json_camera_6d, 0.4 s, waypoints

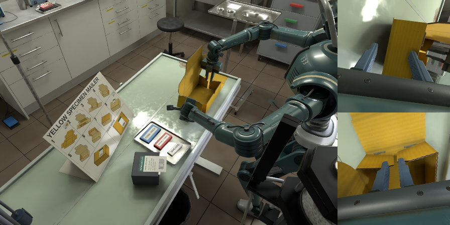R 243 -203 1362, -1 69 72, 87 37 -34, 19. L 92 -21 1160, 3 -8 100, 34 -94 -8, 61. Base. Camera 909, 0 -70 -72
{"right": {"position": [0.243, -0.203, 1.362], "rotation": [0.500, -0.618, 0.606, 0.866, 0.368, -0.338], "gripper": 0.019}, "left": {"position": [0.092, -0.021, 1.160], "rotation": [-0.940, -0.342, 0.000, 0.341, -0.936, -0.080], "gripper": 0.061}, "base": [0.000, 0.000, 0.000]}

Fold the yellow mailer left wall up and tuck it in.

{"right": {"position": [0.245, -0.195, 1.370], "rotation": [0.500, -0.622, 0.602, 0.866, 0.360, -0.348], "gripper": 0.020}, "left": {"position": [0.101, -0.022, 1.185], "rotation": [-0.954, -0.301, 0.009, 0.293, -0.935, -0.199], "gripper": 0.080}, "base": [0.000, 0.000, 0.000]}
